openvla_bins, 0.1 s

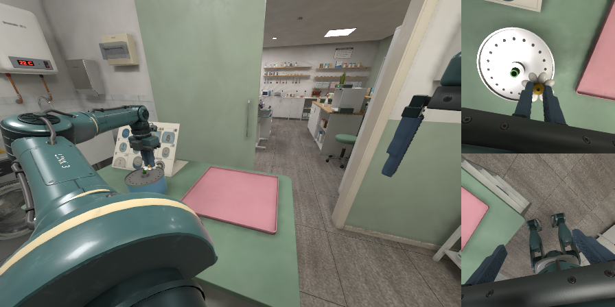R 241 36 151, 0 91 42, 59 34 -74, 110. L -345 43 655, 0 91 41, 95 12 -29, 18. Base. Head 54 24. Camera 472, 0 -91 -41

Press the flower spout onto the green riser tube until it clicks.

128 128 128 128 128 128 255 120 130 133 128 128 128 24 128 128 128 128 128
